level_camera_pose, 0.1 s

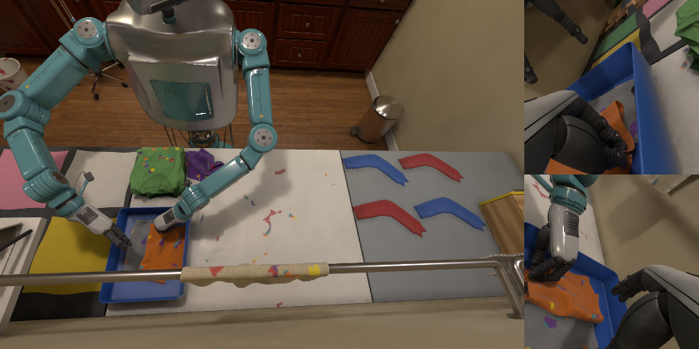R -392 766 157, 7 97 -21, 83 -17 -53, 96, tips 15 -12 123, 22 105 124, 4 106 125. L -265 881 211, -10 99 -6, 87 12 48, 0, tips 13 -37 125, 21 -49 125, 6 -49 126. Base. Camera 905, 8 89 45, 100 -9 0
R402692289507597479583483447096t500500500i500500500m500500500 L434720303490599494587512548000t500500500i500500500m500500500 B500500500

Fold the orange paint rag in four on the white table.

Ri501500500 L434717302492600494588510546000t506463481i497524487m499513493
